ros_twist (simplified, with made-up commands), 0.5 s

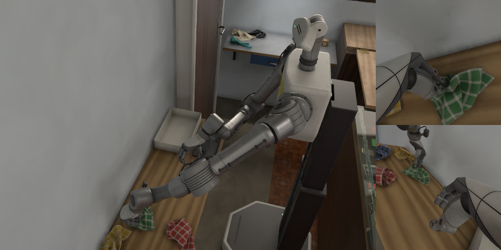R 478 136 141, -1 19 -98, 86 50 9, 40, tips 14 23 134, 25 78 135, 7 79 136, -11 79 131. L 637 453 44, -24 -26 -93, -91 -26 31, 0, tips 17 -41 135, 26 -54 136, 6 -54 136, -12 -52 131. Base. Camera 178 1222 1371, 21 -72 -66, -96 -29 1

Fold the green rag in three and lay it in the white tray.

right_twist: {linear: {x: 0.000, y: 0.000, z: 0.000}, angular: {x: 0.00, y: 0.00, z: 0.00}}
right_gripper: {position: 0.040}
right_thumb: {thumb_x: 0.000, thumb_y: 0.000, thumb_z: 0.000}
right_index: {index_x: 0.000, index_y: 0.000, index_z: 0.000}
right_middle: {middle_x: 0.000, middle_y: 0.000, middle_z: 0.000}
right_ring: {ring_x: 0.000, ring_y: 0.000, ring_z: 0.000}
left_twist: {linear: {x: -0.018, y: -0.013, z: 0.044}, angular: {x: 0.10, y: -0.13, z: -0.08}}
left_gripper: {position: 0.000}
left_thumb: {thumb_x: 0.000, thumb_y: 0.000, thumb_z: 0.000}
left_index: {index_x: 0.000, index_y: 0.000, index_z: 0.000}
left_middle: {middle_x: 0.000, middle_y: 0.000, middle_z: 0.000}
left_ring: {ring_x: 0.000, ring_y: 0.000, ring_z: 0.000}
cmd_vel: {linear: {x: 0.000, y: 0.000}, angular: {z: 0.000}}
